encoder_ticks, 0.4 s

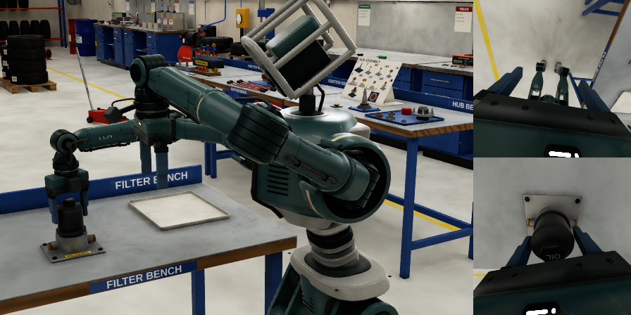R joints 87 60 -89 71 -91 88 -102, 517 -457 104, -1 -1 -100, -93 -38 1, 79. L joints 119 25 -87 93 -63 103 -108, 411 72 345, 0 0 -100, 0 -100 0, 110. Torso joints 408. Base. Camera 729 1310 701, -36 -90 -25, -93 37 -1
3036,2735,1035,2852,1009,3054,888,79,3400,2332,1062,3102,1336,3225,818,110,408,0,0,2048

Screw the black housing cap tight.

3035,2733,1035,2850,1008,3055,894,30,3400,2332,1062,3101,1336,3225,817,110,408,0,0,2048
